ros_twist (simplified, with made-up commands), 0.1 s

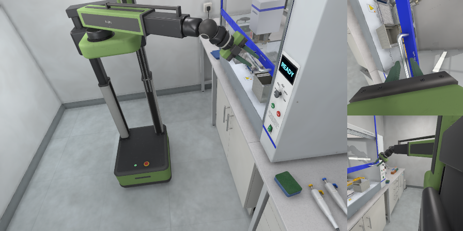R 472 742 296, 0 77 -64, -2 64 77, 33. Camera 1292 384 768, -74 -2 -67, 8 99 -12

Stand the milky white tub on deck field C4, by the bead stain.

twist: {linear: {x: -0.039, y: -0.034, z: 0.054}, angular: {x: 0.28, y: -0.82, z: 0.48}}
gripper: {position: 0.026}
